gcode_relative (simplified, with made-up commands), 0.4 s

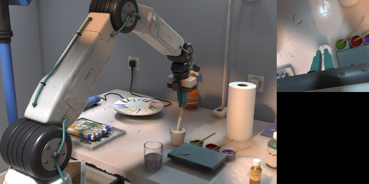R 744 505 163, 11 10 -99, 67 -75 0, 9. Camera 368 -876 653, 13 95 -29, 99 -14 0

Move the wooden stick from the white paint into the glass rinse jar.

G91 G1 X1.6 Y1.0 Z11.9 A0.0 B0.0 C0.0 S0.0
